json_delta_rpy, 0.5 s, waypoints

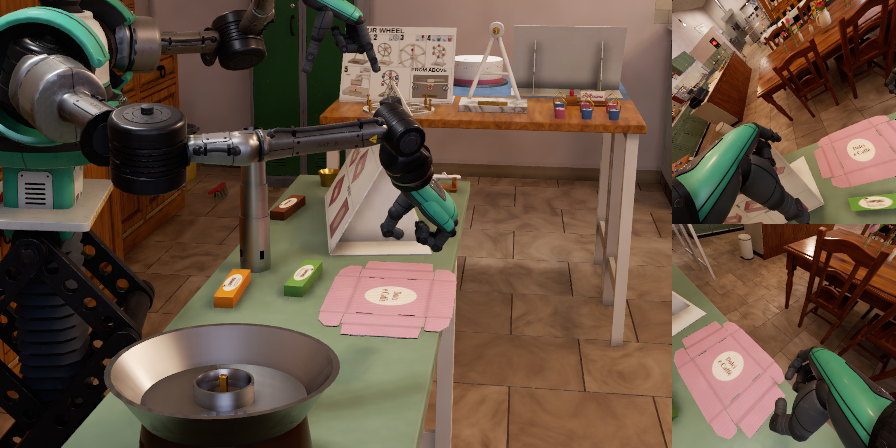R 551 -257 997, -34 38 -86, 94 20 -28, 16, tips 17 25 107, 17 69 108, 6 44 74, -10 40 66, -21 39 59. L 474 63 1215, 0 0 -100, -100 0 0, 72, tips 15 12 123, 15 -106 124, 6 -44 75, -10 -40 66, -21 -39 60. Camera 350 -1726 1454, 6 96 -28, 100 -6 0

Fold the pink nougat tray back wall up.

{"right": {"position": {"x": 53.2, "y": 76.0, "z": -79.4}, "rotation": {"roll": -16.1, "pitch": 2.7, "yaw": 10.6}, "thumb": {"thumb_x": 0.1, "thumb_y": -0.3, "thumb_z": -0.7}, "index": {"index_x": -0.3, "index_y": -0.4, "index_z": -0.8}, "middle": {"middle_x": 0.0, "middle_y": 0.0, "middle_z": -0.1}, "ring": {"ring_x": 0.0, "ring_y": 0.1, "ring_z": -0.1}, "little": {"little_x": 0.2, "little_y": 0.0, "little_z": -0.1}}, "left": {"position": {"x": -0.3, "y": 0.3, "z": 0.1}, "rotation": {"roll": -0.1, "pitch": 0.0, "yaw": 0.0}, "grip": 0.74, "thumb": {"thumb_x": -0.1, "thumb_y": -0.3, "thumb_z": 0.1}, "index": {"index_x": 0.2, "index_y": -0.1, "index_z": 0.4}, "middle": {"middle_x": -0.4, "middle_y": 0.8, "middle_z": 0.3}, "ring": {"ring_x": -0.1, "ring_y": -0.3, "ring_z": -0.2}, "little": {"little_x": -0.3, "little_y": 0.1, "little_z": 0.5}}}
